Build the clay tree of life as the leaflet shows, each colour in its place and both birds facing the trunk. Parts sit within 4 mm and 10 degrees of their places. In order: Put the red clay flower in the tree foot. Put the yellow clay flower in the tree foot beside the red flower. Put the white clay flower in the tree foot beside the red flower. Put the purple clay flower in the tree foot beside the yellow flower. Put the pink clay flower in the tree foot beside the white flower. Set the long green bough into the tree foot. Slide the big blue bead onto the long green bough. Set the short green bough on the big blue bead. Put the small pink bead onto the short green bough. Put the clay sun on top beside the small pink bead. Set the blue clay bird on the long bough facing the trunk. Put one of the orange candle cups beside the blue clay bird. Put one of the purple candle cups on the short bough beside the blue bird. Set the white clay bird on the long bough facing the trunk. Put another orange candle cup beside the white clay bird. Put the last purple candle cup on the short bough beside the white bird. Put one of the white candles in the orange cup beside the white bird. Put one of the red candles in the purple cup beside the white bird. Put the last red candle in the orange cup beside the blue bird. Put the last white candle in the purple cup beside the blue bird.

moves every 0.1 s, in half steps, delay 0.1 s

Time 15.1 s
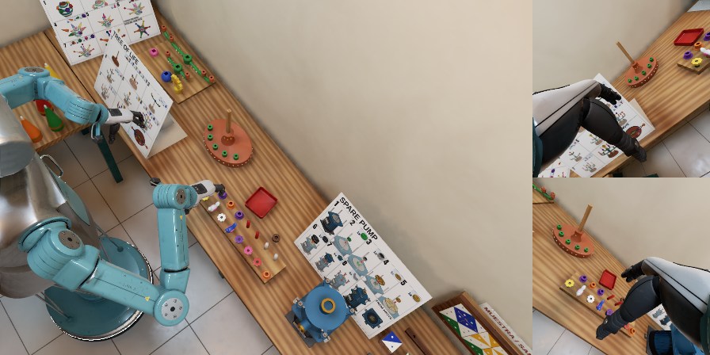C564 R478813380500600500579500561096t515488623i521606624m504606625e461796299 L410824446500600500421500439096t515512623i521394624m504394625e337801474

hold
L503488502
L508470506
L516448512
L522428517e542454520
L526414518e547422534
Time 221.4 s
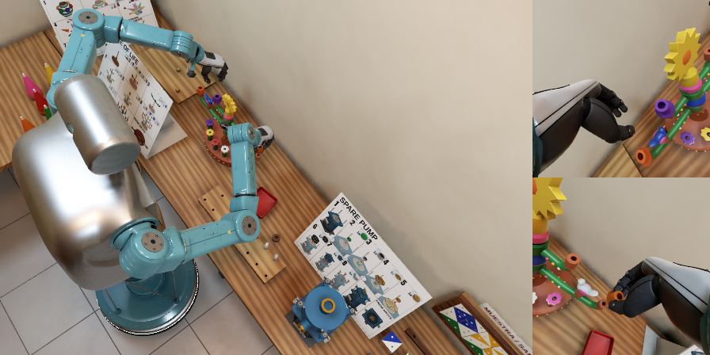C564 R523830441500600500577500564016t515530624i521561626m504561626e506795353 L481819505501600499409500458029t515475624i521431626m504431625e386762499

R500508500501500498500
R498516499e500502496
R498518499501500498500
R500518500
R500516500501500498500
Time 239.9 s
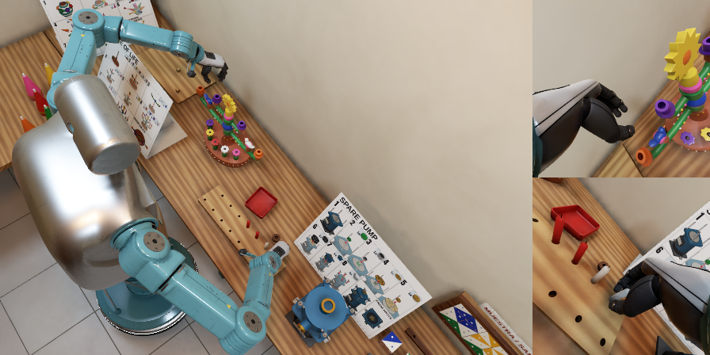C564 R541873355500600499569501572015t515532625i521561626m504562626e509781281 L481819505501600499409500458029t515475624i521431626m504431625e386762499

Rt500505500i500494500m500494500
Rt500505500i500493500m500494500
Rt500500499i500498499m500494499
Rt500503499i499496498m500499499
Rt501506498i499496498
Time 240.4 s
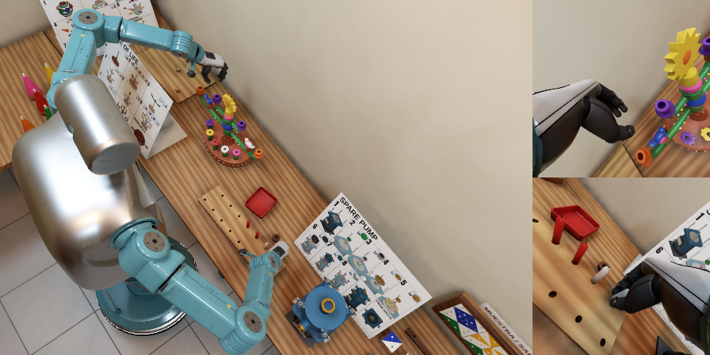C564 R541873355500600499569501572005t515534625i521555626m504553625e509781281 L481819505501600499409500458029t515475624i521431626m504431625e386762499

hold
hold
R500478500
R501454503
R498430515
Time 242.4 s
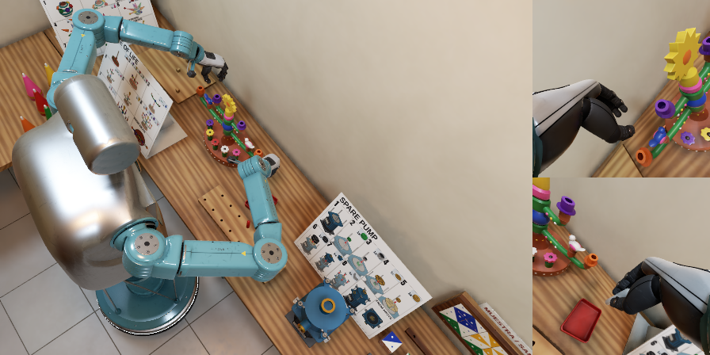C564 R528828420499600500568500573005t515535624i521555626m504555625e523773332 L481819505501600499409500458029t515475624i521431626m504431625e386762499

R482458594
R484466587500498500500
R489492559
R494516532
R498520511
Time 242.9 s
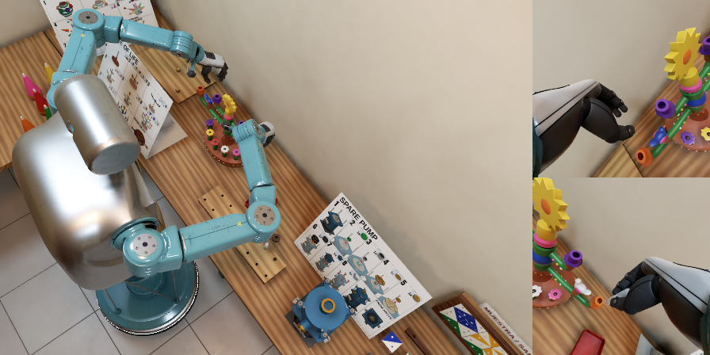C564 R524821441499600499568501573005t515535624i521555626m504555625e518771350 L481820506501600499409500458029t515475624i521431626m504431625e386762499

R499508502
hold
hold
hold
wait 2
R498506499503500499500
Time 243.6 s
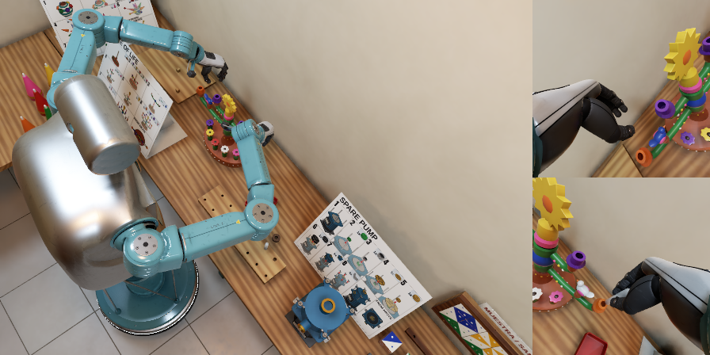C564 R523823441499600500568500573005t515535624i521555626m504555625e518772350 L481819505501600499409500458029t515475624i521431626m504431625e386762499

R498512499
R498514499503500499500
R499512502
R498512499
R498510499
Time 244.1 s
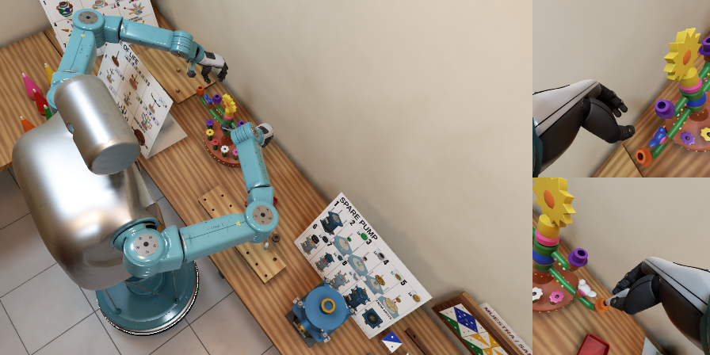C564 R523826441500600502568499573005t515535624i521555626m504555625e518774349 L481819505501600499409500458029t515475624i521431626m504431625e386762499

R500510500
R500508500
R500506500
Re502494501
hold
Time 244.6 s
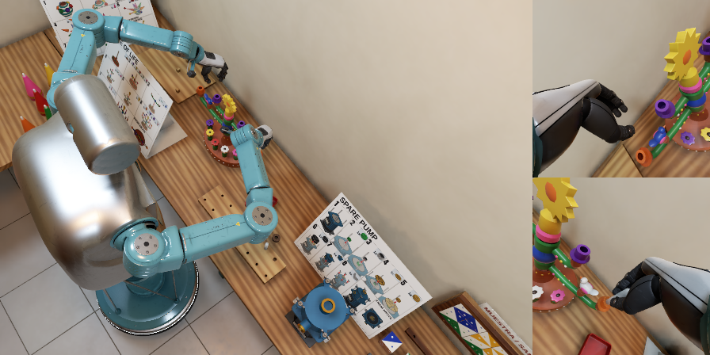C564 R523828441500600502568499573005t515535624i521555626m504555625e518774350 L481820505501600499409500458029t515475624i521431626m504431625e386762499

hold
R500506500
R500514500
R500516500
R500512500t500503499
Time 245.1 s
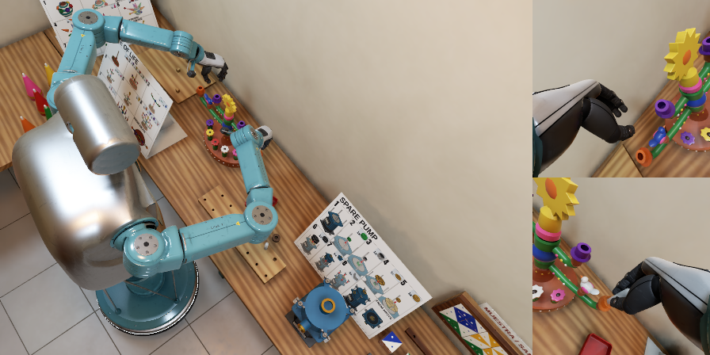C564 R523830441500600502568499573005t515535624i521555626m504555625e517775350 L481819505501600499409500458029t515475624i521431626m504431625e386762499

Rt500501500i500499500
Rt500499500i500501500m500501500
Rt500499500i500502500m500502500
Rt500498500i500502500m500503500
Rt500497500i500503500m500503500
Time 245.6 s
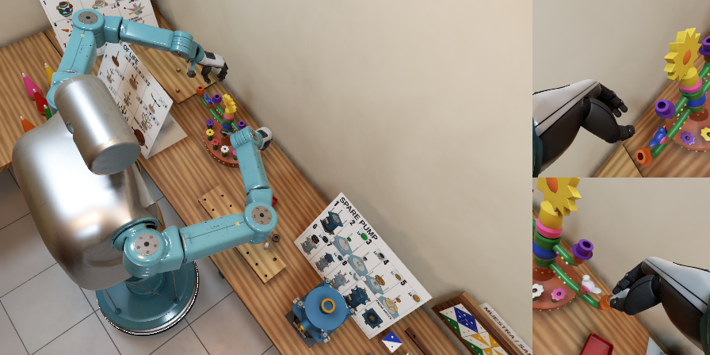C564 R523831441500600502568499573009t514533625i521558626m504557625e517776350 L481819505501600499409500458029t515475624i521431626m504431625e386762499

Rt501494500i500507500m500506500
Rt501496500i500507499m500507500
hold
hold
hold
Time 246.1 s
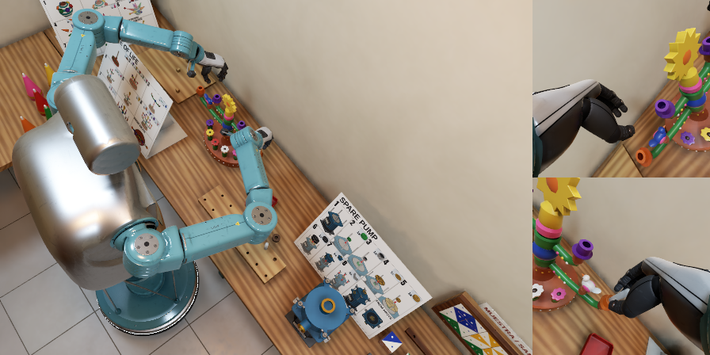C564 R523831441500600502568499573021t515529625i521564625m504564625e517776350 L481819505501600499409500458029t515475624i521431626m504431625e386762499

hold
Ri500499500
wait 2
R500480500
R501456498t500498500i500502500m500502500
R501434487
R499430471t500499500
R503468443e521480447
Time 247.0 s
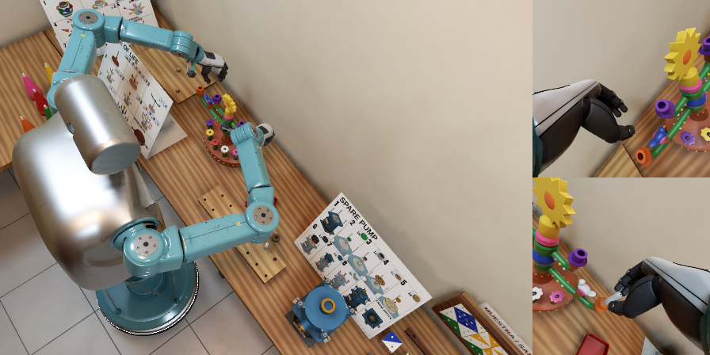C564 R523821439500600502568498573024t515527625i521566625m504566625e520770347 L481820505501600499409500458029t515475624i521431626m504431625e386762499

R503518419e520502426
R503548408
R502552409
R502554409497502501500
R502554409
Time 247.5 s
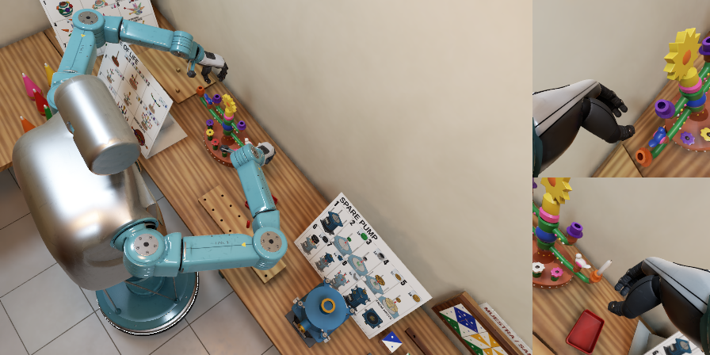C564 R524829415500600502568499573024t515527625i521566625m504566625e523774324 L481819505501600499409500458029t515475624i521431626m504431625e386762499

R502552409e492514418
R502552409e488508417
R501552411
R501554411497500501500
R503556412
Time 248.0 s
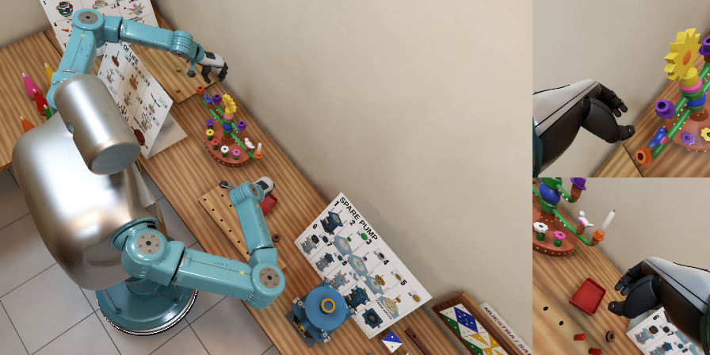C564 R525843391500600501569499573024t515527625i521566625m504566625e520778302 L481819505501600499409500458029t515475624i521431626m504431625e386762499

R503560415
R502568433
R502572452
R500564474
R500548488e497514505
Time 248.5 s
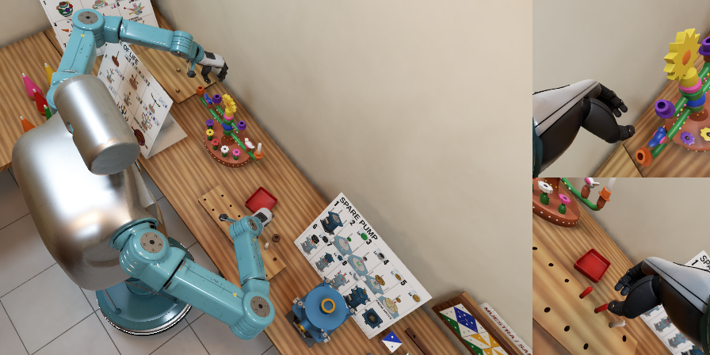C564 R525860375500600500569500573024t515527625i521566625m504566625e513782290 L481819505501600499409500458029t515475624i521431626m504431625e386762499

R499524497e502506508
R502506501
hold
hold
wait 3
R499512502
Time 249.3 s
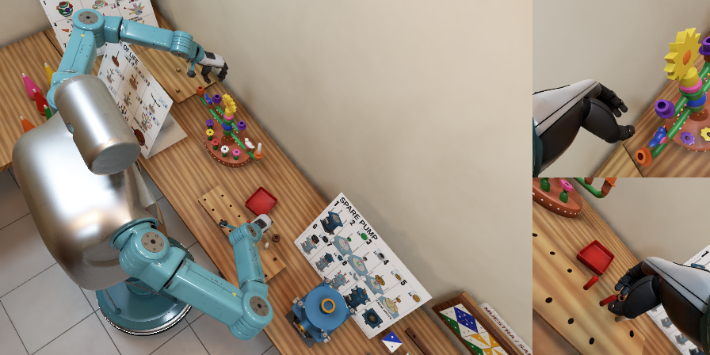C564 R525863375500600500569500573024t515527625i521566625m504566625e514783291 L481819505501600499409500458029t515475624i521431626m504431625e386762499

R499524502
R499532502
R500536500
R500534500
R500526500
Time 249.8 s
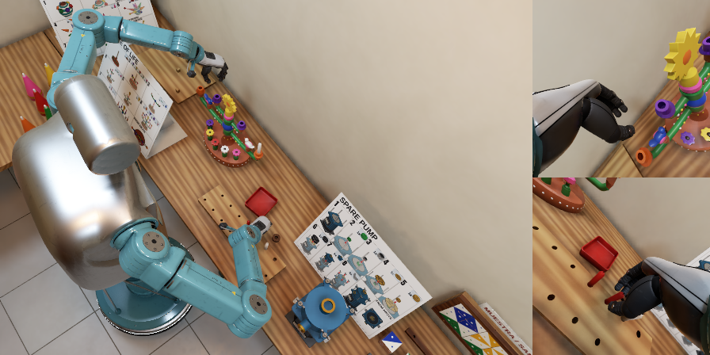C564 R525871375500600500569500573024t515527625i521566625m504566625e513788293 L481819505501600499409500458029t515475624i521431626m504431625e386762499

R500514500
hold
hold
Rt500504500i500497500m500497500
Rt500506500i500495500m500495500
Ri500495500
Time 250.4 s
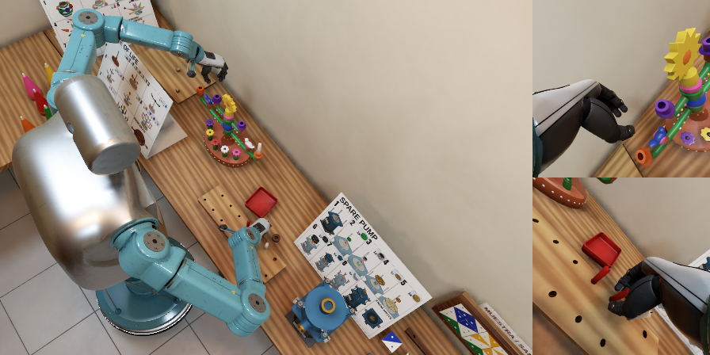C564 R525873375500600500569500573021t515529625i521565625m504565625e512789293 L481819505501600499409500458029t515475624i521431626m504431625e386762499

Rt500505500i500495500m500495500
Rt500505500i500495500m500495500
Rt500505500i500495500m500495500
Rt500505500i500494500m500495500
Rt500500499i500499500m500495500
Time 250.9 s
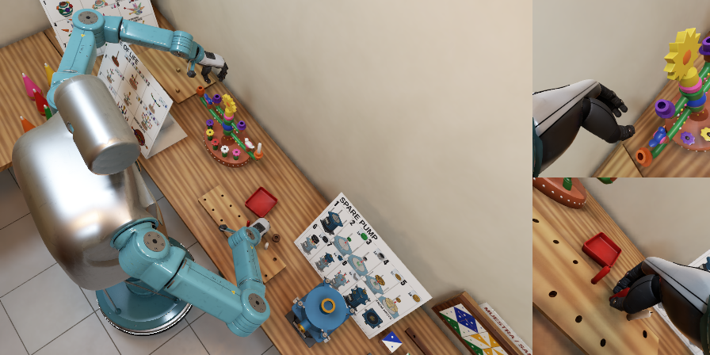C564 R525873375500600500569500573007t515536625i521558626m504557625e512789293 L481819505501600499409500458029t515475624i521431626m504431625e386762499

Rt500500499m500495500
Rt500505499i500496499m500500499
Rt500508498i500494498
Rm500501499
Ri499496499m500499500
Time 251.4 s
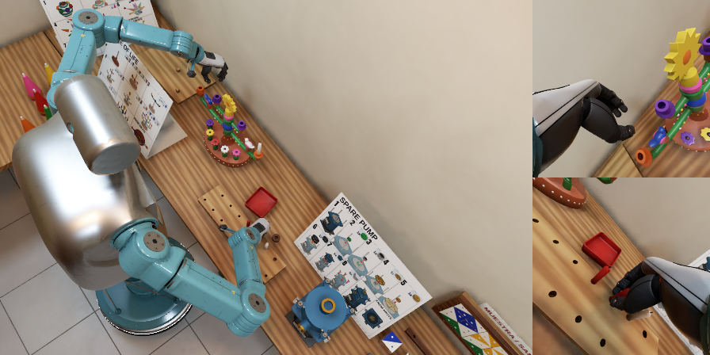C564 R525873375500600500569500573004t515537625i522556626m504556625e512789293 L481819505501600499409500458029t515475624i521431626m504431625e386762499

Rm501497499
Rt502505499
R500496500
R500480500
R502460501
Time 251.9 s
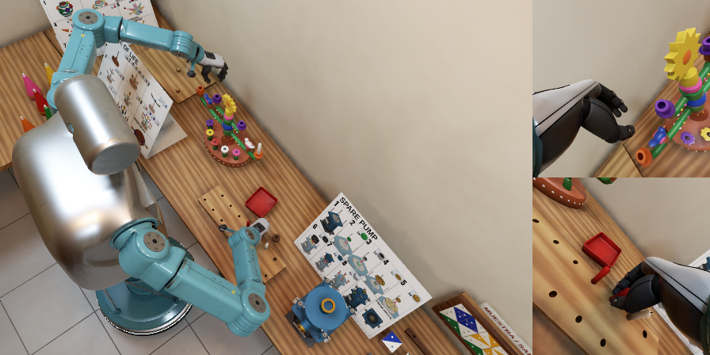C564 R525872375500600500569500573004t515536625i521556626m504556625e513788293 L481819505501600499409500458029t515475624i521431626m504431625e386762499

R499444509
R496438521
R490438546e520480531
R485440570
R483440584
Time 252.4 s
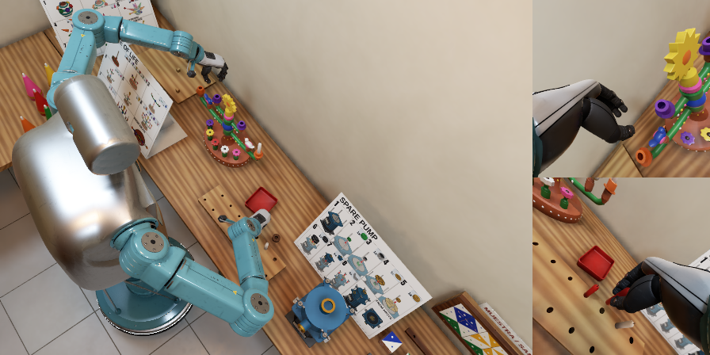C564 R523856384500600500569500573004t515536625i521556626m504556625e517783298 L481819505501600499409500458029t515475624i521431626m504431625e386762499

R482442586
R482442586
R482442586e518486584
R482442586498498499500
R482442586
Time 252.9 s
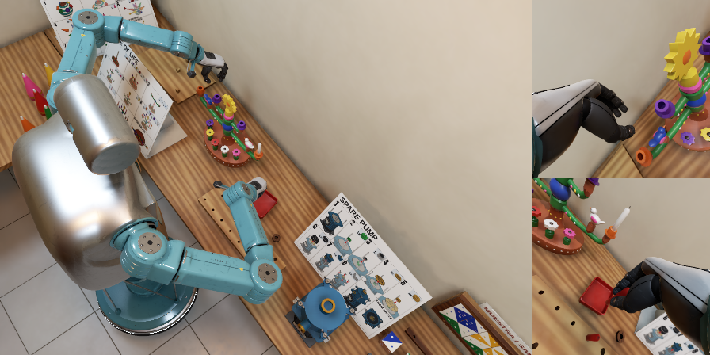C564 R519842405500600500569500573004t515536625i521556626m504556625e521780319 L481819505501600499409500458029t515475624i521431626m504431625e386762499

R482442586
R482442586
R482442586e494472586
R482442586e490468585
R482442586i500495498m500499499e483466584
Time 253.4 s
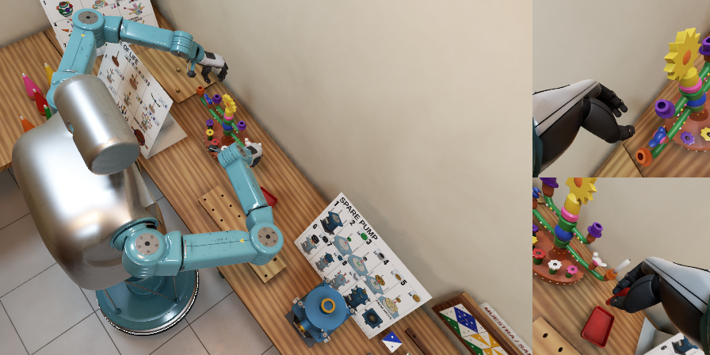C564 R513824430500600499568500573004t515536625i521556626m504555625e520774343 L481820505501600499409500458029t515475624i521431626m504431625e386762499

R482442586
R482442586
R483444584
R483444584503498499500
R483454577e460458569
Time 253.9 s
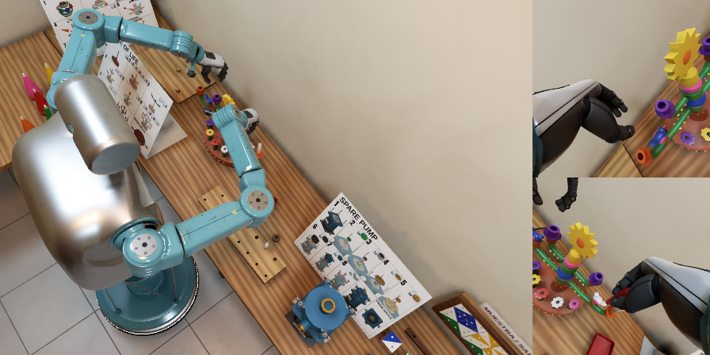C564 R509811451500600499568501573004t515536625i521555626m504556625e511766364 L481819505501600499409500458029t515475624i521431626m504431625e386762499

R488484554e470466545
R494510529e483486524
R498516511
hold
hold
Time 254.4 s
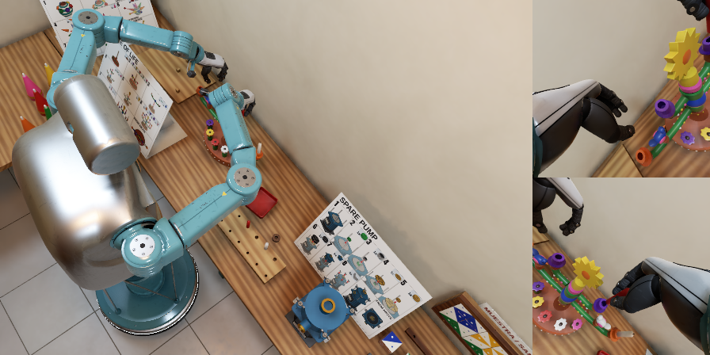C564 R507809461500600500568500574004t515536625i521555626m504556625e507761371 L481820505501600499409500458029t515475624i521431626m504431625e386762499

hold
hold
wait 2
R501506498502500501500
R501512498503500502500
R501514498505500503500
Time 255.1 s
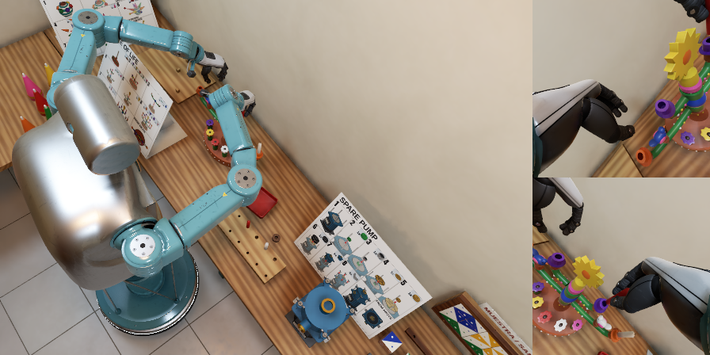C564 R507810461499600501568499574004t515536625i521555626m504556625e507763370 L481819505501600499409500458029t515475624i521431626m504431625e386762499

R501512498
R501508498
hold
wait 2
R497502501
R497506501501500498500
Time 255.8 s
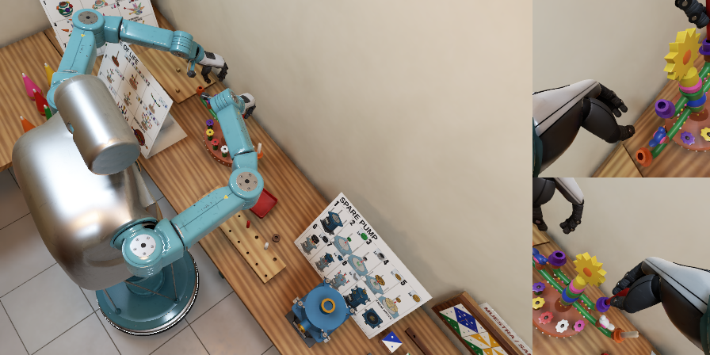C564 R507812461499600503568499574004t515536625i521555626m504556625e508764369 L481819505501600499409500458029t515475624i521431626m504431625e386762499

R497510501
R500508500
R500504500
R500502500
hold
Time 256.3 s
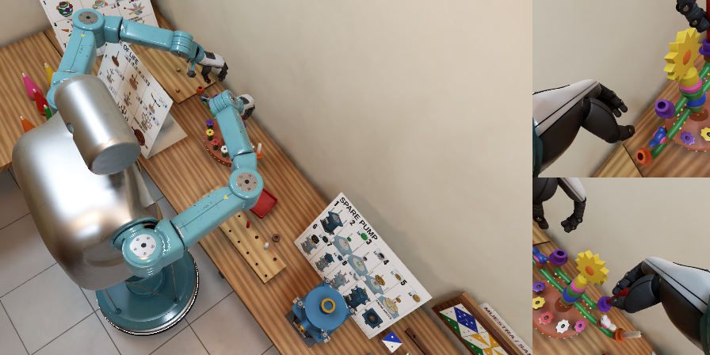C564 R506813461499600503568498574004t515536625i521555626m504556625e508765369 L481819505501600499409500458029t515475624i521431626m504431625e386762499

hold
R500508500
R500514500
R500514500
R500510500t502505499i500497499m500499500
R500506500t501502500i500499500
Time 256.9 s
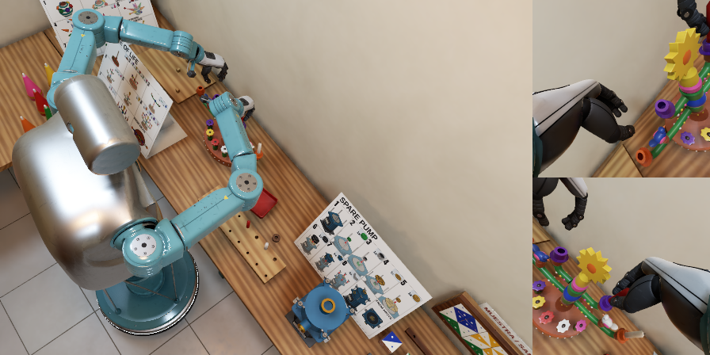C564 R506816461499600503567498574004t515536625i521555626m504556625e507767369 L481819505501600499409500458029t515475624i521431626m504431625e386762499

Rt500499500i500501500m500501500
Rt500498500i500501500
Rt500498500i500502500m500502500
Rt500497500i500502500m500503500
Rt500495500i500506500m500506500
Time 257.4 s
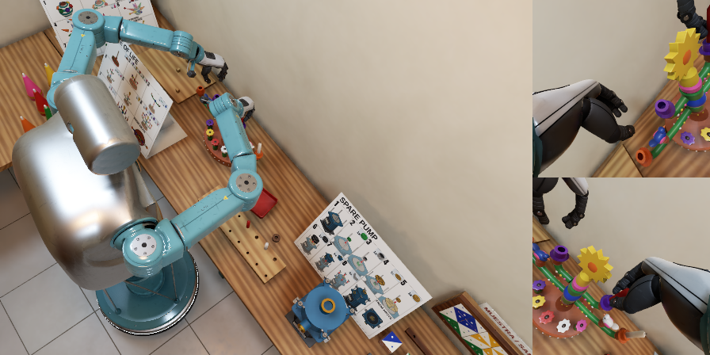C564 R506816461499600503568498574009t515534625i522558626m504558625e507767369 L481819505501600499409500458029t515475624i521431626m504431625e386762499

Rt500495499i500507499m500506500
hold
hold
Ri499501500
hold
